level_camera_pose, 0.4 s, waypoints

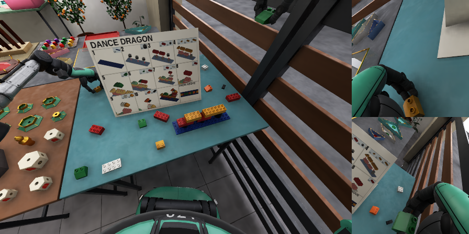R 224 92 371, 0 100 0, -29 0 96, 26, tips 15 25 124, 24 66 125, 6 66 125, -10 43 56, -22 42 51. L -431 428 493, 1 100 0, -61 0 -79, 34, tips 16 -21 124, 24 -69 126, 7 -70 125, -10 -40 66, -21 -39 59. Base. Head 3 44. Camera 1224, -1 82 57, 100 1 0
R556523343500600500471500596026t500500500i500500500m500500500r500500500l500500500 L392607373501600500439500421034t500500500i500500500m500500500r500500500l500500500 B500500500 E500500

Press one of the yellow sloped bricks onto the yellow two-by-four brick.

R556523343500600500471500596011t503528491i498485496m500487495l501499501 L392603373501600500439500421014t500499500i499504499m500507500
